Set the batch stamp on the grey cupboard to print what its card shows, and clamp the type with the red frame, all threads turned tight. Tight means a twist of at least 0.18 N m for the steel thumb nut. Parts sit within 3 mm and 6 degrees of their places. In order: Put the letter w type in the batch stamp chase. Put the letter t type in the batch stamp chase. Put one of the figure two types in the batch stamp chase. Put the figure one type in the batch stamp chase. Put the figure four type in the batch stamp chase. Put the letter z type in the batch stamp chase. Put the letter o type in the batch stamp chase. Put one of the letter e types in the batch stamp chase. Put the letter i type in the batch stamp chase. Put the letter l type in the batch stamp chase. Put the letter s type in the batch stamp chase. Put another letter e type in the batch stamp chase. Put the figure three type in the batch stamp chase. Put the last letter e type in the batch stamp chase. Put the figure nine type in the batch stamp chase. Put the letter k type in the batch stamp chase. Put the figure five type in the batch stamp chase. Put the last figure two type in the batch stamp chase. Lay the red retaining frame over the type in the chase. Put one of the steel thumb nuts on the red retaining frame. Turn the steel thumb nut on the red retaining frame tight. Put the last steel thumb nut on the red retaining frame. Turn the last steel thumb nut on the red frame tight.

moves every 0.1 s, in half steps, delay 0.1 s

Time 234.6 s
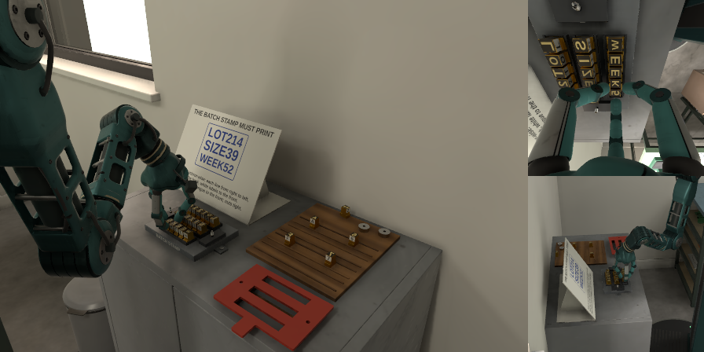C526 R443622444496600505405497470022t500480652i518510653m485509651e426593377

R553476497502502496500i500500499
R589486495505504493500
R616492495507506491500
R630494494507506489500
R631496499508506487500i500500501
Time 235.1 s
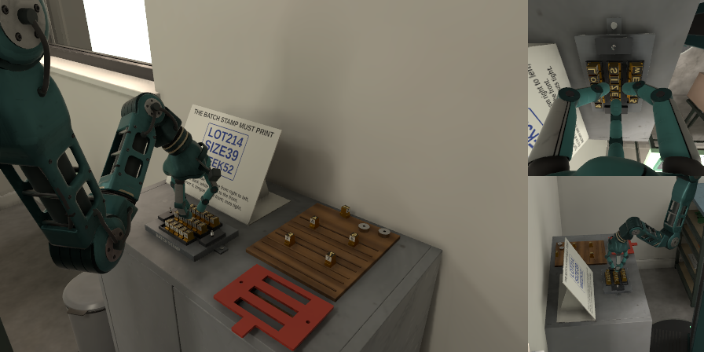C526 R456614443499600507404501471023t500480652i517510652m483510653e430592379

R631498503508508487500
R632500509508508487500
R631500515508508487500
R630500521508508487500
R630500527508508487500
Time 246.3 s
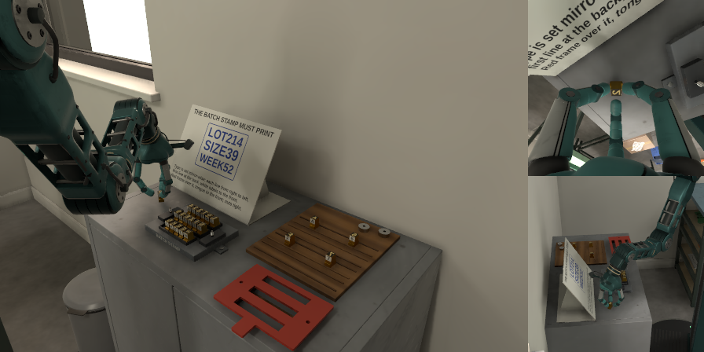C526 R427626485500600500476500403022t500481652i517510653m483510652e424582404

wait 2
Rt500502501i497498500m501499501
Rt500504501i495497500m506496501
Rt500505500m504498500
Rt500501499i499499499m505497499
Rt500503499i496498498
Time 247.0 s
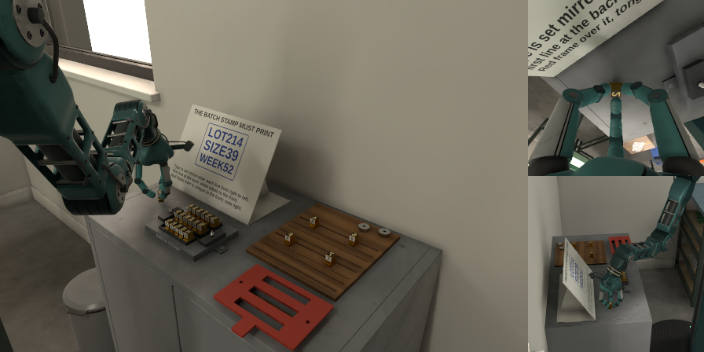C526 R427627485500600500476500403017t500483653i515509654m487508653e424582404

Rt500506497i492495496m506497497
hold
hold
R500488500i493496497m502499499
R502474496500502500500t500505498i494496497m501499499
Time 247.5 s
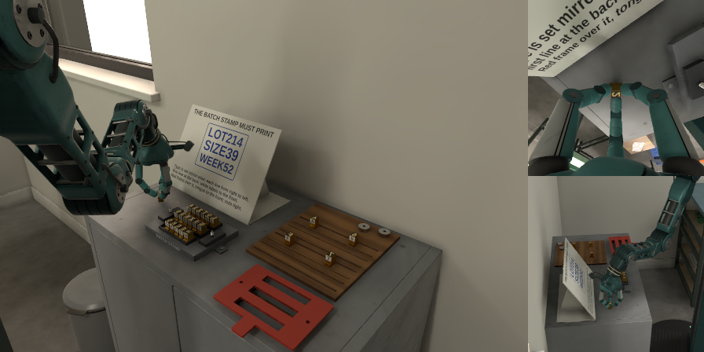C526 R427627485500600500476500403013t500484653i514508653m490506651e424582404

R507460479498512498500i495497498m501500500
R514456455493524493500t500504498
R519458432491542489500
R523464418492558487500t500505498i494496497m502499499
R523474412496566485500i493496496
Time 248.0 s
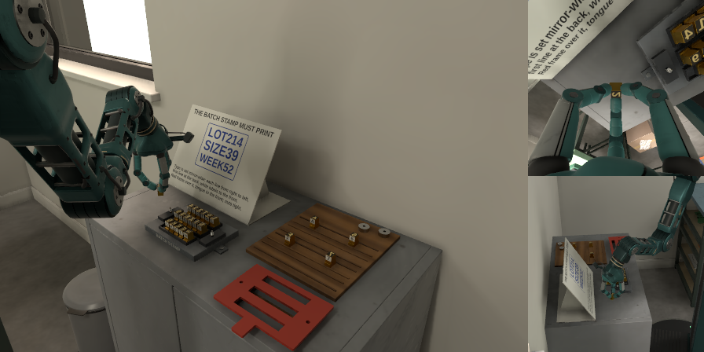C526 R430618477504600497461498408013t500484653i514508653m490506652e423583402

R523480418500568484500m503498498
R522486422506566485500
R522490426510564487500
R519498430509556489500
R516506440509548491500
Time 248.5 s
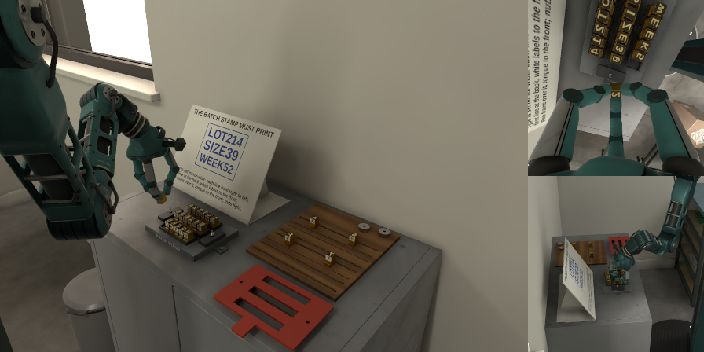C526 R436612457513599495417508445013t500483653i514508653m490506651e421588392

R511516459507532493500
R507522477505516495500
R503516490500506498500
hold
Ri494496497m501499499
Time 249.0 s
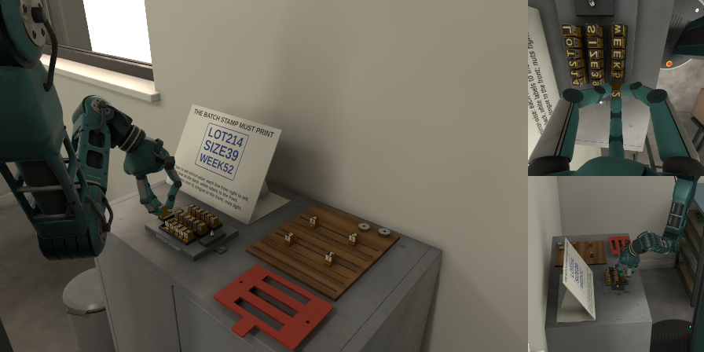C526 R438616447517599497406515468013t500483653i514508653m490506651e421591385

Ri495496498
R500500500i495496498
Ri495496498m501499500
Rt500504498i495496497
hold
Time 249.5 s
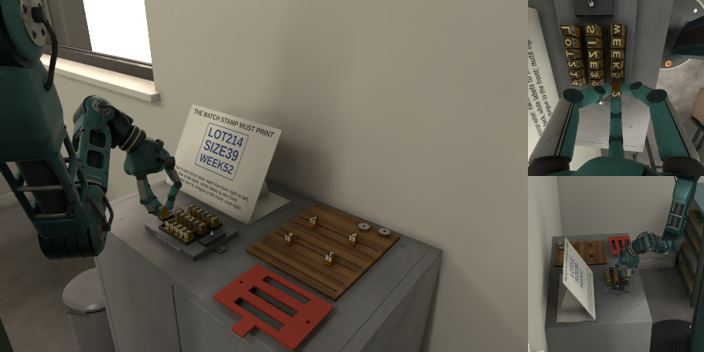C526 R438616447517599497406515468013t500484653i514508653m490506651e421590385

hold
R502514498500502498500
R504526499499504496500
R502524498
R500514500
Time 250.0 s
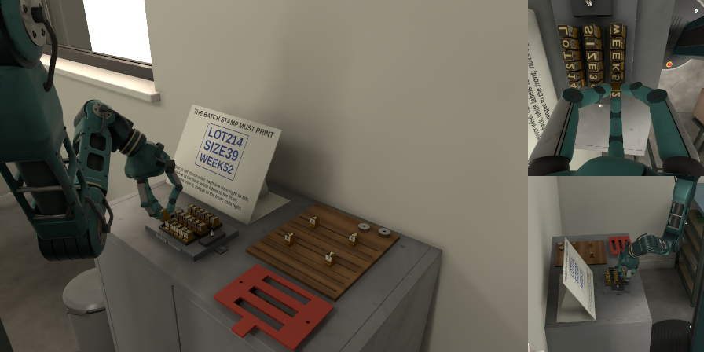C526 R439618447518598496406515469013t500483653i514508653m490506651e421591384

R496508501
R496508501500500502500
R500508500501500510500
R506506497504500517500
R511504495505500521500
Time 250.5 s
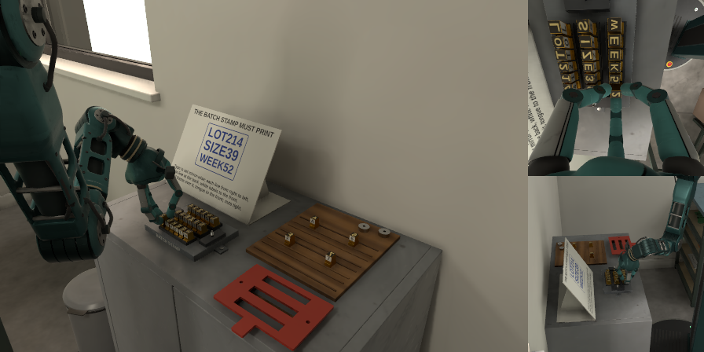C526 R438622447516599496406514470013t500483652i514508653m490506651e421591383

R508504497503500521500i495496498
R504502499502500514500i495496498
Rt500504499i495496498
Ri495495497
Ri495495497
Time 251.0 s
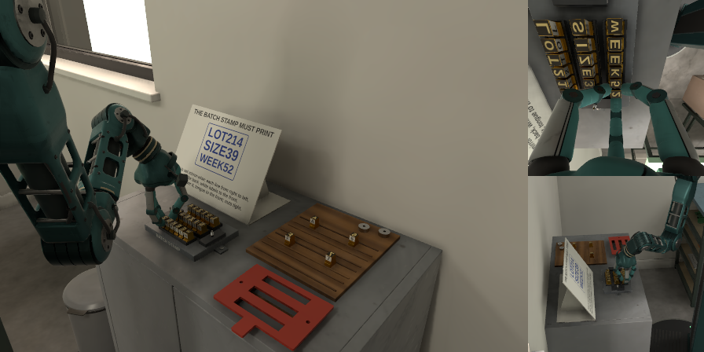C526 R440622447502600499405501470013t500483652i514508653m490506651e424591382

R500500500t500503499i496497498
Rt500501500i499499500m501500500
Rt500499500i501500500m499500500
Rt500499500i501501500m499501500
Rt500498500i502501500m498501500
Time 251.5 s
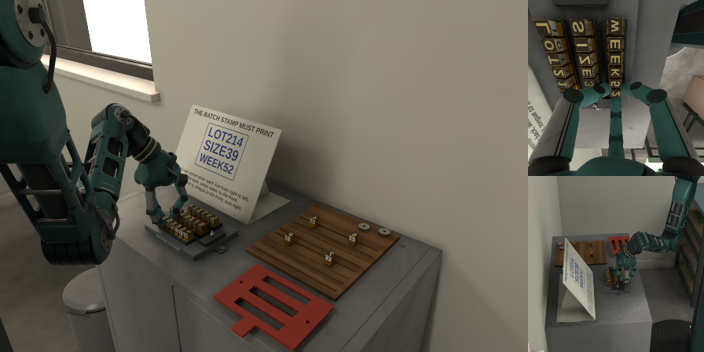C526 R440623447502600499405502470014t500482653i515509653m490506652e424591382

Rt500498499i502501499m497502500
Rt500497499i502501500
Ri502501500m497502500
R500498500t500499500m497502501
R500484500t500501500i500500499m497502501
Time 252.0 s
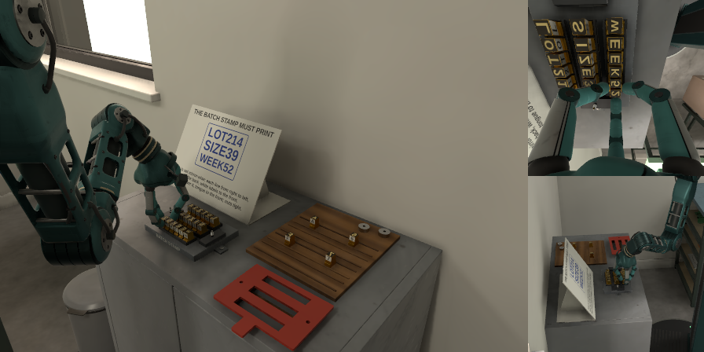C526 R439622447502600499405502470021t500479653i517510653m487508652e424591382

R502470498502502502500
R517470494509514507500m498501500
R536480488518530514500
R555490481531550524500
R566494476541566529500
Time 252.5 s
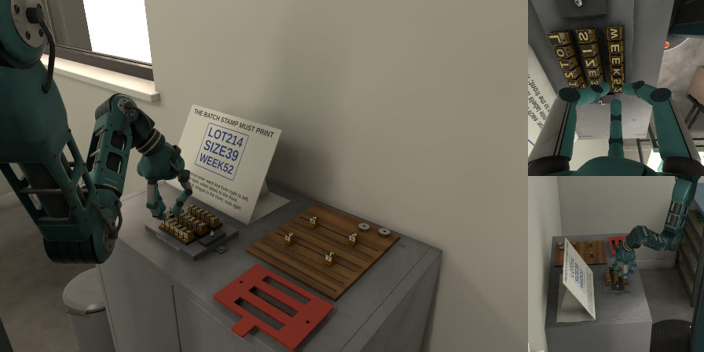C526 R443617446497600505402498480023t500480652i517510652m483510652e425592382

R566496472544574532500
R562498472543576530500
R558500473543578530500
R554500475541578529500
R551500476539580529500
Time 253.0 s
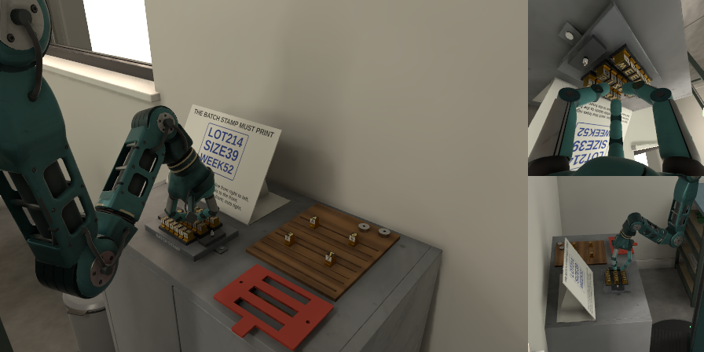C526 R459616440488587548412468536023t500480652i517510652m483510652e428594367

R547500476537580529500
R546500474537582529500
R542502473537582529500
R540502473535582529500
R538500475533582528500
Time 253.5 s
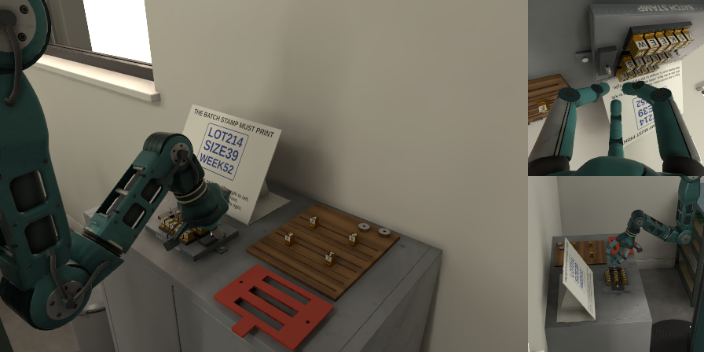C526 R471615434514565575465433565023t500480652i517510652m483510652e422595355

R536500472530584530500
R534502472530584532500
R534500472530584532500
R532500470528584532500
R530500468526584532500
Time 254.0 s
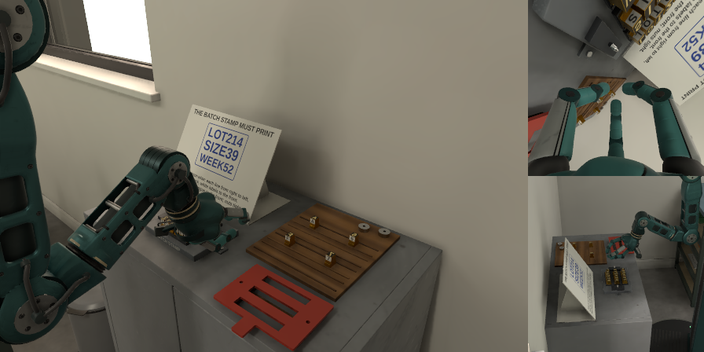C526 R482615427553554566531416544023t500480652i517510652m483510652e418594350

R530500468526582534500
R531498466528584536500
R529498463526584536500
R529498463525582538500
R529500459525582540500
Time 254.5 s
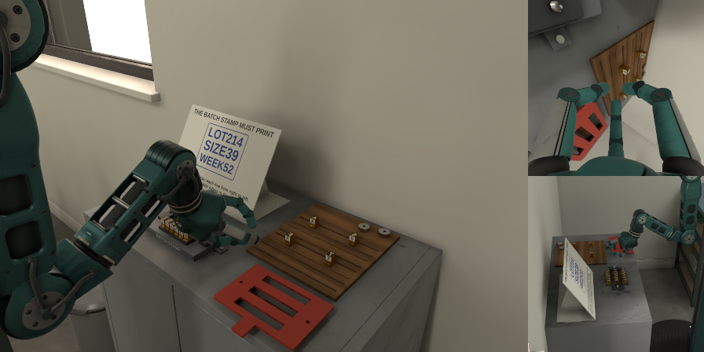C526 R490615417572562530568428485023t500480652i517510652m483510652e420594353

R530500455525582540500
R528500453523582541500
R526500451525580543500
R527500447525578543500
R527500443524578545500
